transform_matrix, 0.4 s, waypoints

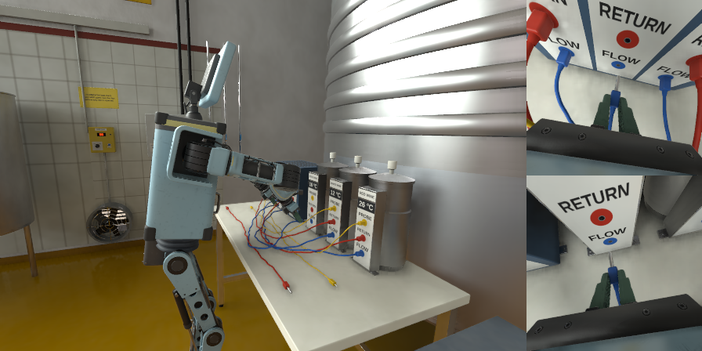R 542 15 77, 55 -1 -83, -1 -100 0, 15. L 541 323 74, 57 1 -82, 2 -100 0, 15. Base. Camera -92 -1095 546, 35 92 -18, 93 -36 1
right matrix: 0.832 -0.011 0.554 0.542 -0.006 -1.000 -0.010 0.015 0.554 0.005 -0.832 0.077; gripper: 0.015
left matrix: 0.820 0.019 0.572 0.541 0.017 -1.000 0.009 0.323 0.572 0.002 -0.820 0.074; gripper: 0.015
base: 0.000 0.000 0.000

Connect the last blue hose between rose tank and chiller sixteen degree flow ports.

right matrix: 0.831 -0.012 0.556 0.544 -0.009 -1.000 -0.009 0.014 0.556 0.002 -0.831 0.068; gripper: 0.000
left matrix: 0.819 0.019 0.574 0.544 0.017 -1.000 0.009 0.323 0.574 0.002 -0.819 0.068; gripper: 0.000
